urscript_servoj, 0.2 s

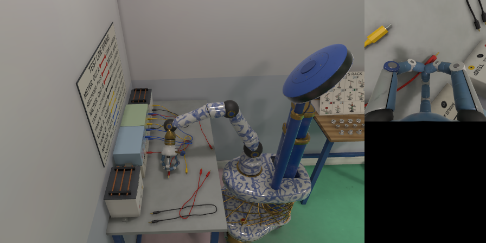R joints 1 23 5 88 31 66 -31, 555 152 31, 7 51 -86, 91 32 26, 1, tips 0 -10 133, 6 3 130, -8 6 133. Torso joints 289. Base. Camera 459 1096 1134, 1 -78 -63, -100 1 -3
servoj([0.0129, 0.3951, 0.0839, 1.5375, 0.5478, 1.1546, -0.5479])
rq_move(254)
set_thumb([0.000, -0.010, 0.133])
set_index([0.006, 0.003, 0.130])
set_middle([-0.008, 0.006, 0.133])
set_torso([0.289])
set_base([0.000, 0.000, 0.0000])

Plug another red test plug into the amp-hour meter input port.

servoj([0.0164, 0.4135, 0.0905, 1.5584, 0.5635, 1.1266, -0.5683])
rq_move(255)
set_thumb([0.000, -0.003, 0.128])
set_index([0.001, 0.001, 0.127])
set_middle([0.001, 0.000, 0.126])
